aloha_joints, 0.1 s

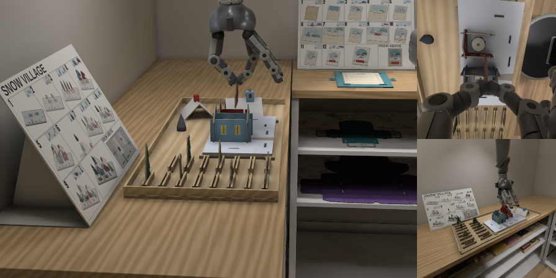R joints -33 45 -55 105 -119 -68 -19, 572 -76 166, -6 0 -100, -100 6 6, 0, tips 0 -10 175, 30 102 174, 0 9 177, -30 103 173. Torso joints 798. Base. Camera 525 1552 531, 7 -95 -31, -100 -7 -2
[-0.579, 0.779, -0.969, 1.833, -2.078, -1.191, -0.329, 0.00, 0.000, -0.010, 0.175, 0.030, 0.102, 0.174, 0.000, 0.009, 0.177, -0.030, 0.103, 0.173, 0.798, 0.000, 0.000, 0.000]

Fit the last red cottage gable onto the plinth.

[-0.511, 0.794, -0.965, 1.841, -2.077, -1.182, -0.404, 0.00, 0.000, 0.015, 0.160, 0.030, 0.101, 0.174, 0.000, -0.032, 0.150, -0.030, 0.098, 0.176, 0.798, 0.000, 0.000, 0.000]
